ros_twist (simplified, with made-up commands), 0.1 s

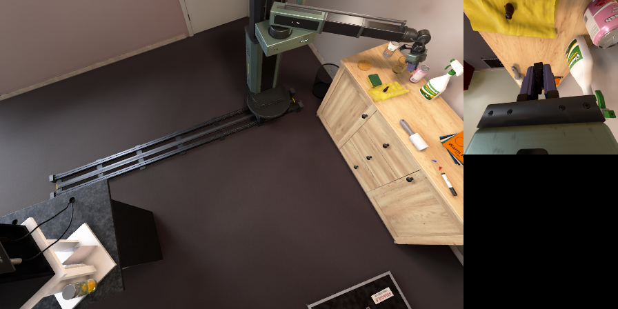R 595 645 995, 37 9 -92, -25 97 0, 13. Base. Camera 1231 -626 2144, -37 4 -93, 30 95 -8

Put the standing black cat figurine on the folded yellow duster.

twist: {linear: {x: 0.001, y: 0.000, z: -0.111}, angular: {x: 0.00, y: 0.00, z: 0.00}}
gripper: {position: 0.004}
cmd_vel: {linear: {x: 0.000, y: 0.000}, angular: {z: 0.00}}
